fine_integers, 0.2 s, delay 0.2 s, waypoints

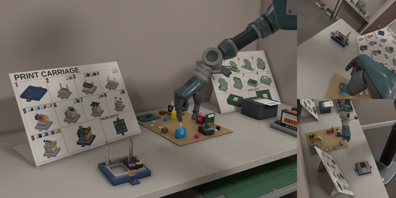R 377 -289 103, 1 0 -100, 61 79 1, 24, tips 15 19 124, 15 74 126, 6 43 74, -10 40 66, -21 39 60. Base. Camera 53 692 445, 42 -87 -26, -90 -44 1
37700,-28904,10328,10049,29692,50,2428,1504,1931,12448,1485,7385,12570,609,4334,7383,-970,3997,6609,-2148,3907,5962,0,0,0

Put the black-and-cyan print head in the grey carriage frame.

35060,-38349,9373,9231,29942,-15,2452,1489,1942,12448,1472,7356,12569,594,4374,7358,-973,4000,6623,-2132,3908,5892,-16,-12,-2
